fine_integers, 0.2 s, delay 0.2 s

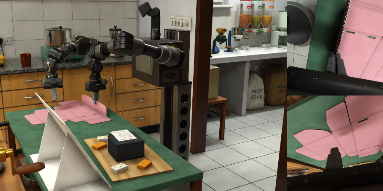R 711 -26 71, 9 56 -83, -99 15 -1, 0. L 505 93 55, 1 0 -100, 100 7 1, 2. Base. Camera 1227 1936 618, -47 -84 -26, -87 49 0
71062,-2637,7071,-17239,19919,5277,0,50495,9342,5463,21405,22921,68,238,0,0,0

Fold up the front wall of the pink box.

70006,-6873,7231,-16788,19460,5871,7,45535,6803,5345,21871,22585,-35,0,-20,0,2
